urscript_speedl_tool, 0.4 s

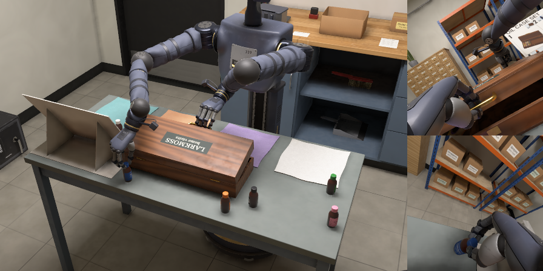R -311 1003 1314, 0 100 0, -71 0 -71, 12, tips 16 31 124, 24 59 125, 6 59 125, -10 40 58, -21 40 52. L -30 945 1486, -39 82 -42, 37 56 74, 2, tips 15 -37 124, 22 -54 125, 5 -53 125, -12 -52 121, -28 -54 109. Base. Camera 1885, -1 56 83, 100 1 0

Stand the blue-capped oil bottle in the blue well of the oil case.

speedl(in_tool([0.001, 0.000, -0.024, 0.00, 0.00, 0.00]), a=5) # right
rq_move(255) # right
set_thumb([0.000, 0.000, 0.000]) # right
set_index([0.000, 0.000, 0.000]) # right
set_middle([0.000, 0.000, 0.000]) # right
set_ring([0.000, 0.004, -0.003]) # right
set_little([0.000, 0.000, 0.000]) # right
speedl(in_tool([0.000, 0.000, 0.000, 0.00, 0.00, 0.00]), a=5) # left
rq_move(255) # left
set_thumb([0.000, 0.000, 0.000]) # left
set_index([0.000, 0.000, 0.000]) # left
set_middle([0.000, 0.000, 0.000]) # left
set_ring([0.000, 0.000, 0.000]) # left
set_little([0.000, 0.000, 0.000]) # left
set_base([0.000, 0.000, 0.000])
